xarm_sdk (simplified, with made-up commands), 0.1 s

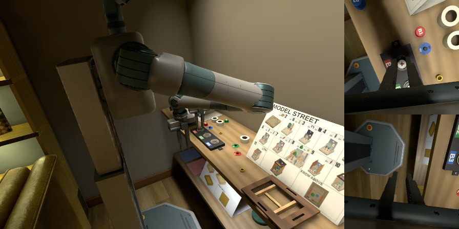R 248 2 93, 0 0 -100, 100 0 0, 24. L 439 246 47, 1 13 -99, 99 -13 -1, 23. Base. Camera 21 -786 652, 21 89 -41, 95 -29 -14
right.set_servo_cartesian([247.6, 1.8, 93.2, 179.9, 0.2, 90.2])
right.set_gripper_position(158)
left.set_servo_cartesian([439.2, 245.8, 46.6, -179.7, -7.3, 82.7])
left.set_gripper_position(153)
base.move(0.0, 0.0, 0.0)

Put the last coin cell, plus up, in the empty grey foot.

right.set_servo_cartesian([247.5, 1.8, 93.2, 179.9, 0.2, 90.2])
left.set_servo_cartesian([438.8, 246.0, 37.5, -179.8, -7.4, 82.7])
left.set_gripper_position(86)
base.move(0.0, 0.1, 0.0)
